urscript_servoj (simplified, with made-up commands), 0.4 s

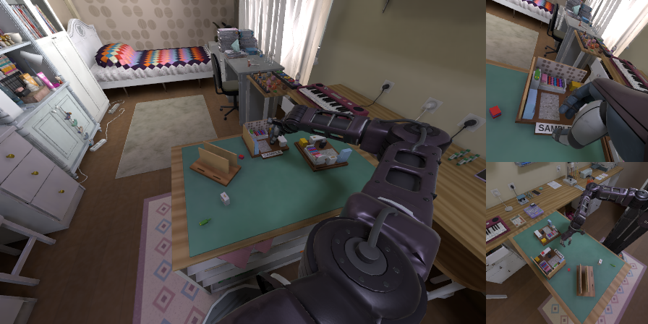R joints 81 90 -91 98 57 -48 74, 472 -495 171, 22 17 -96, 69 -72 3, 21, tips 12 22 105, 20 56 105, 5 56 105, -8 33 55, -18 33 50. Torso joints 664. Base. Head -38 46. Camera 113 -53 601, 55 -43 -72, -62 -79 0
servoj([1.4135, 1.5649, -1.5964, 1.7121, 1.0000, -0.8415, 1.2963])
rq_move(187)
set_thumb([0.012, 0.022, 0.105])
set_index([0.020, 0.056, 0.105])
set_middle([0.005, 0.056, 0.105])
set_ring([-0.008, 0.033, 0.055])
set_little([-0.018, 0.033, 0.050])
set_torso([0.664])
set_base([0.000, 0.000, 0.0000])
set_head([-0.6648, 0.8037])

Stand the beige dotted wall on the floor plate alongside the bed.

servoj([1.5043, 1.3006, -1.6833, 1.7199, 0.8291, -1.0807, 1.7302])
set_little([-0.017, 0.033, 0.050])
set_base([0.000, 0.000, 0.0001])
